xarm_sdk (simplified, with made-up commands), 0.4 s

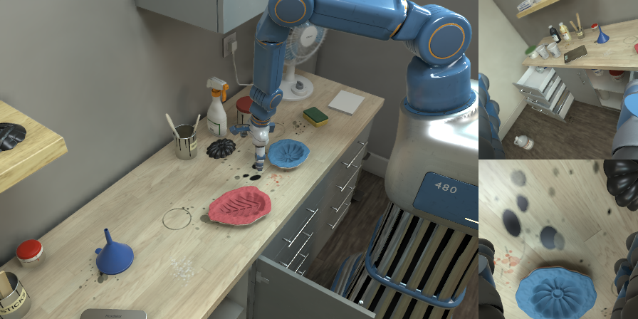R 98 -574 82, -5 -16 -99, -74 -66 15, 115, tips 0 -70 116, 15 69 117, -15 68 118. L 376 95 491, 51 -83 -23, -82 -39 -42, 115, tips 0 72 116, 15 -71 117, -15 -71 117. Camera 1006 -164 912, -67 -34 -66, -46 89 1
right.set_servo_cartesian([97.5, -574.3, 81.9, 171.4, -4.9, -47.7])
right.set_gripper_position(850)
right.move_thumb(0.0, -69.9, 116.1)
right.move_index(15.4, 69.4, 117.1)
right.move_middle(-15.1, 67.9, 118.0)
left.set_servo_cartesian([375.7, 95.2, 490.9, -118.5, -61.5, -123.0])
left.set_gripper_position(850)
left.move_thumb(0.0, 72.0, 115.6)
left.move_index(15.2, -70.7, 117.3)
left.move_middle(-15.2, -70.7, 117.3)

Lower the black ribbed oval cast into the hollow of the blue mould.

right.set_servo_cartesian([78.2, -623.1, 74.8, 171.0, -2.6, -21.1])
right.set_gripper_position(847)
right.move_thumb(0.0, -72.4, 115.4)
right.move_index(15.4, 70.2, 116.9)
right.move_middle(-15.1, 70.4, 117.3)
left.set_servo_cartesian([375.6, 95.2, 490.9, -118.4, -61.5, -123.1])
